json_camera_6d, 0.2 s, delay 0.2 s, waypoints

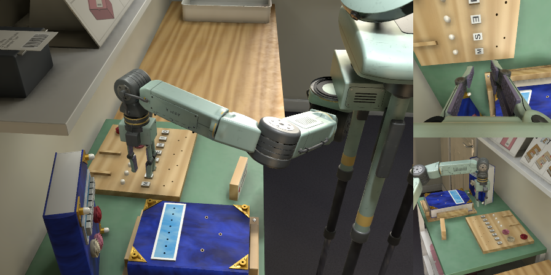R -175 79 1183, 1 82 57, 97 13 -19, 34. Base. Camera 867, -1 -81 -58
{"arm": {"position": [-0.175, 0.079, 1.183], "rotation": [0.230, -0.556, 0.798, 0.973, 0.127, -0.192], "gripper": 0.034}, "base": [0.000, 0.000, 0.000]}

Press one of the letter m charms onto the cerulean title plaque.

{"arm": {"position": [-0.176, 0.101, 1.233], "rotation": [0.137, -0.573, 0.808, 0.991, 0.075, -0.115], "gripper": 0.034}, "base": [0.000, -0.001, 0.000]}
